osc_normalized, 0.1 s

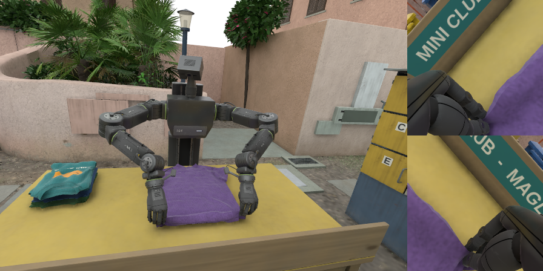R 651 -159 813, 0 0 -100, 98 18 0, 0, tips 12 34 104, 19 43 106, 2 42 105, -11 38 102, -23 40 92. L 650 146 813, 1 0 -100, -98 17 -1, 0, tips 12 -30 105, 19 -42 105, 7 -42 106, -11 -38 102, -23 -40 92. Base. Camera 1220 -166 1329, -92 22 -32, 21 98 7

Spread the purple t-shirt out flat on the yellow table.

[0.000, 0.000, 0.000, 0.000, 0.000, 0.000, 1.00, 0.000, 0.000, 0.000, 0.000, 0.000, 0.000, 0.000, 0.000, 0.000, 0.000, 0.000, 0.000, 0.000, 0.000, 0.000, 0.000, 0.000, 0.000, 0.000, 0.000, 0.000, 1.00, 0.000, 0.000, 0.000, 0.000, 0.000, 0.000, 0.000, 0.000, 0.000, 0.000, 0.000, 0.000, 0.000, 0.000, 0.000, 0.000, 0.000, 0.000]
